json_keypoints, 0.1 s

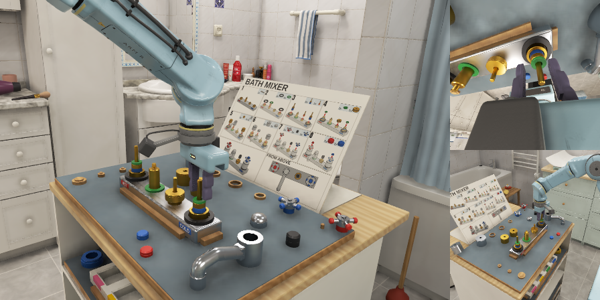R 568 -47 907, 0 0 -100, -11 -99 0, 35. Base. Camera 188 -541 1179, 64 70 -30, 75 -66 4
{"arm": {"points": [567.8, -47.0, 1027.4, 571.1, -19.9, 907.4, 565.3, -74.3, 907.4]}, "base": [0.0, 0.0, 0.000]}

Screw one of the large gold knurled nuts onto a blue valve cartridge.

{"arm": {"points": [579.4, -29.7, 1027.0, 576.1, 10.4, 907.2, 582.7, -69.0, 906.9]}, "base": [0.1, 0.0, 0.000]}
